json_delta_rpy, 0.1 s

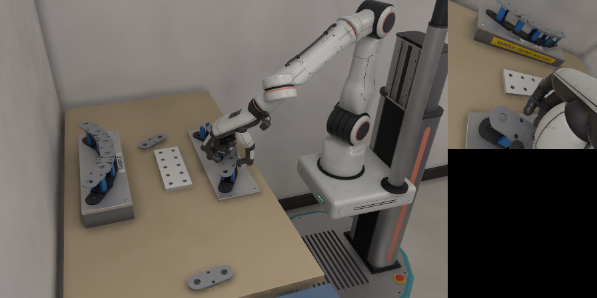R 516 97 76, 1 1 -100, 86 -50 0, 30, tips 23 31 157, 23 102 158, 9 62 105, -14 57 93, -30 55 84. Base. Camera 809 1116 828, -22 -81 -55, -96 27 0

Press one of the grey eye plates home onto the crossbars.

{"arm": {"position": {"x": 0.5, "y": -0.1, "z": 0.2}, "grip": 0.21}}
